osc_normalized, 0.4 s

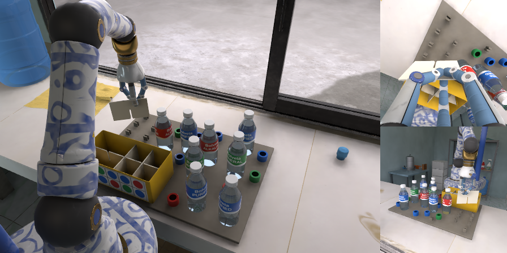R 469 330 182, 0 0 -100, 33 -94 0, 0, tips 0 -7 146, 6 3 146, -9 5 146. Base. Camera -18 -388 748, 56 54 -63, 67 -74 -3

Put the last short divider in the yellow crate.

[-0.228, -0.050, 0.106, -0.004, -0.010, 0.431, 1.00, 0.000, 0.000, 0.000, 0.000, 0.000, 0.000, 0.000, 0.000, 0.000, 0.000, 0.000, 0.000]
